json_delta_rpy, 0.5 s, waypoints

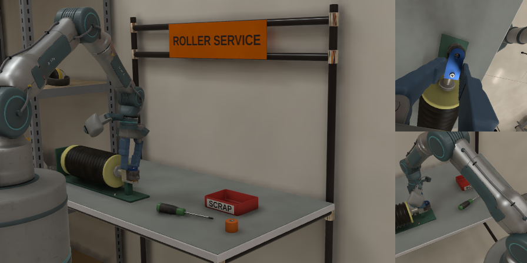R 635 14 119, -14 6 -99, -92 35 15, 31. Base. Camera -959 -972 573, 90 40 -18, 40 -92 -2

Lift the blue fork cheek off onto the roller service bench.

{"arm": {"position": {"x": 0.2, "y": 0.2, "z": 0.6}, "rotation": {"roll": 0.0, "pitch": -0.1, "yaw": 0.0}, "grip": 0.29}, "base": {"forward": 0.2, "left": 0.0, "turn_left": 0.0}}
